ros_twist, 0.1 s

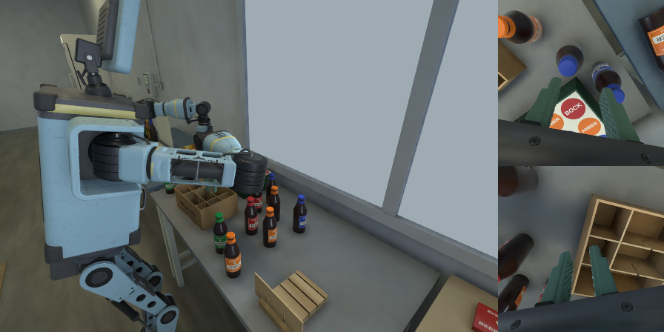R 343 -113 958, 1 0 -100, -49 87 0, 22. L 529 298 996, -5 7 -100, 76 65 1, 47. Base. Camera -25 -883 1444, 54 73 -42, 80 -60 -3

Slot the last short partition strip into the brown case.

right_twist: {linear: {x: -0.031, y: -0.237, z: -0.002}, angular: {x: -0.02, y: 0.00, z: 0.52}}
right_gripper: {position: 0.022}
left_twist: {linear: {x: 0.000, y: 0.000, z: 0.000}, angular: {x: 0.00, y: 0.00, z: 0.00}}
left_gripper: {position: 0.047}
cmd_vel: {linear: {x: 0.000, y: 0.000}, angular: {z: 0.00}}
